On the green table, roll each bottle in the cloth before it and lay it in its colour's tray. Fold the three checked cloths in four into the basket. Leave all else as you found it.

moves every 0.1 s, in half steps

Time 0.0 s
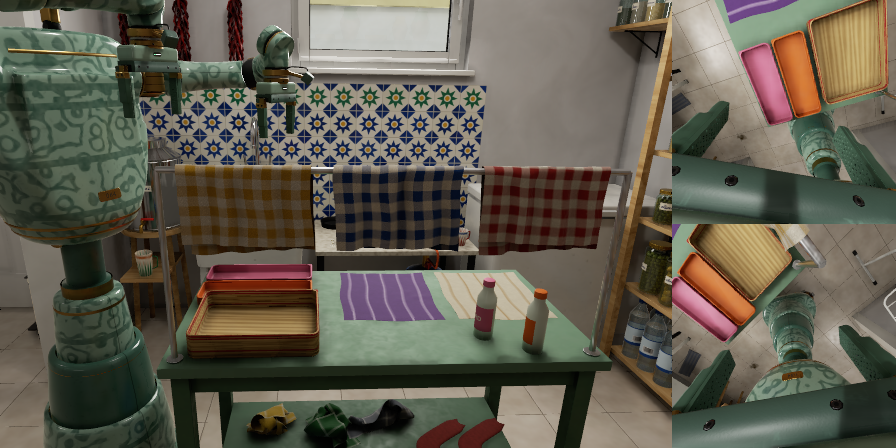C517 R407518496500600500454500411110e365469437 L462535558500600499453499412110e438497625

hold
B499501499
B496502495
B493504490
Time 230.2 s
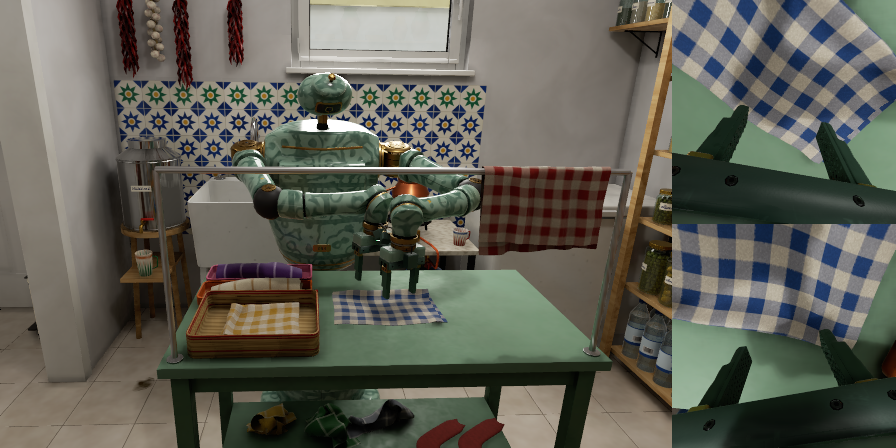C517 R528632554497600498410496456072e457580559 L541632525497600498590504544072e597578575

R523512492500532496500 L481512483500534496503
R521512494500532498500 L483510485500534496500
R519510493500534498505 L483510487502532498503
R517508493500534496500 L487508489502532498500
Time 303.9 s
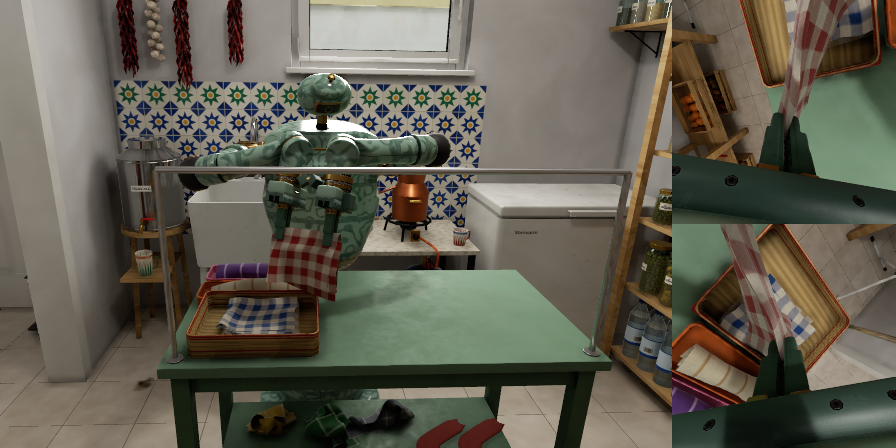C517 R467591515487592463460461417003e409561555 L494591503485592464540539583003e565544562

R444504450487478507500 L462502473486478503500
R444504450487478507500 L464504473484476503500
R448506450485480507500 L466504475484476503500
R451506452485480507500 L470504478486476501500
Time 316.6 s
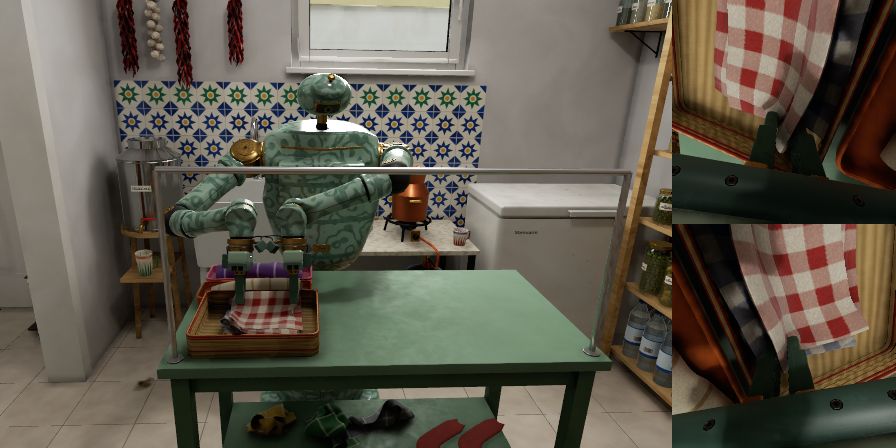C517 R442635518502594467504467406020e385601578 L474635519501594467496533594020e539561559

L500498502
hold
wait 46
R500498502
R500492504 L500492504
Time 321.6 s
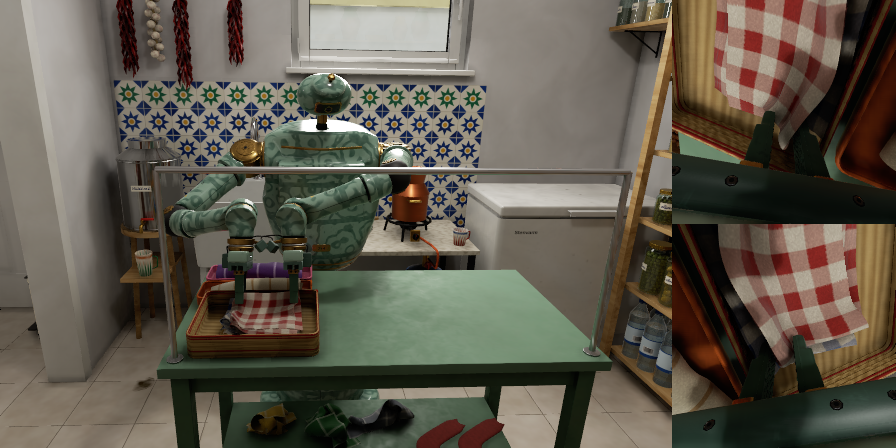C517 R442635518502594467504467406020e384601579 L474635520502595467496533594020e539561559

R501486508 L499486508
R501478512 L499478512
R501470516 L501470514
R499464516 L501466516
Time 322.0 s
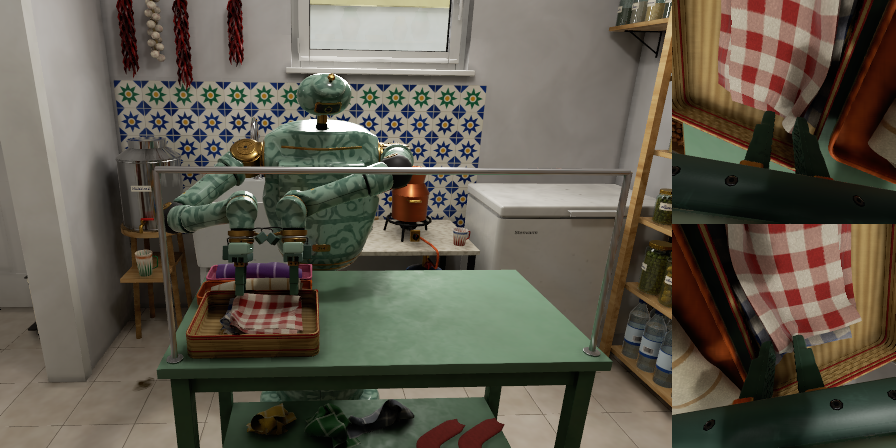C517 R442629521502594467505467406020e383598578 L474629522501594467496533594020e540558559

R499464516500500500508 L501462516500498500508
R499458514 L503458516
R501452514500500500506 L507452515500500500509e510458505
R501446514 L511446515498500500500
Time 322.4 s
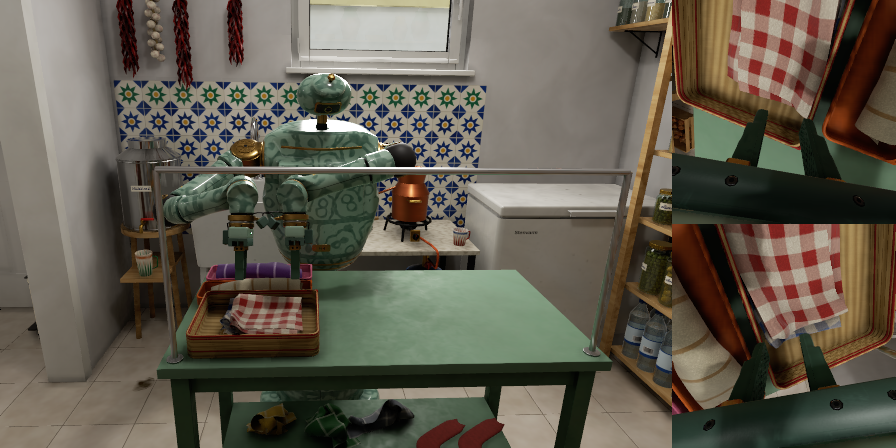C517 R442621524502594467505467406033e381592576 L475621525501594467495533594034e542550560

R499442514498500500507 L515442515498500500506
R499448512e495470492 L515448513
R499462508 L511462511
R500480504 L506480504
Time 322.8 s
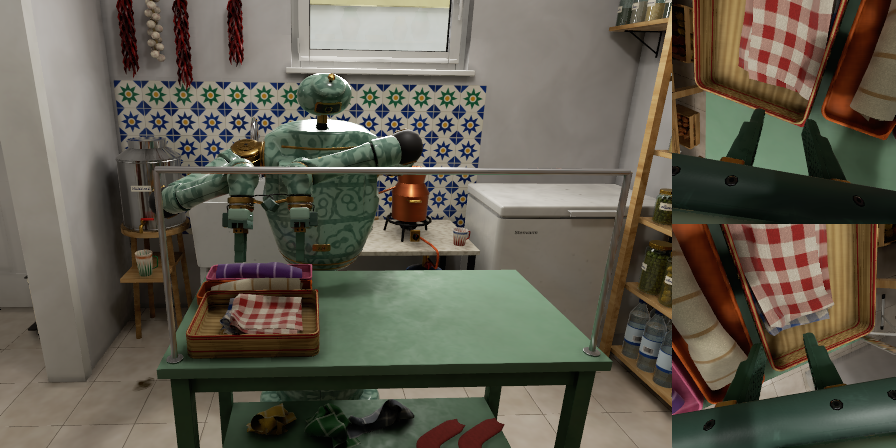C517 R442610526502594466505466406040e379585574 L478610528501594466495534594040e546542561

hold
R500498500
hold
R500496502500500500507 L506496502498500500508
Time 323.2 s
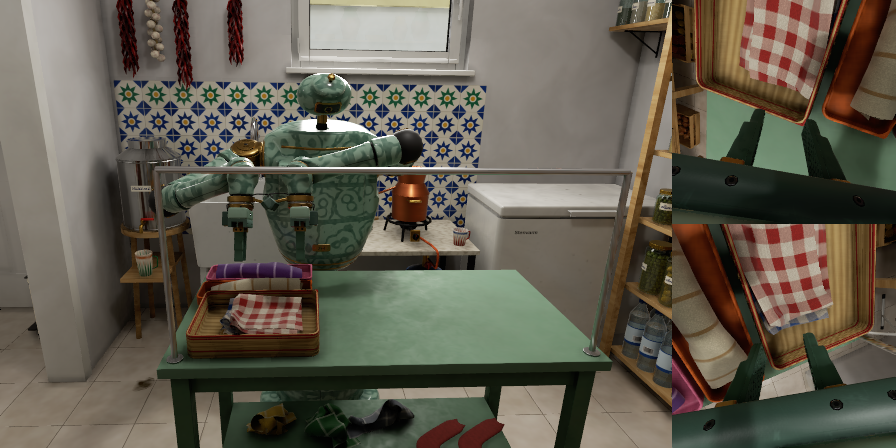C517 R442610526502594466505466406040e379585574 L478609528502594466495534594040e546542561

R502486504 L526484506
R504472506500500500511 L549472510500500500508
R505460510 L571460513
R507452513500500500508 L585454516500500500508
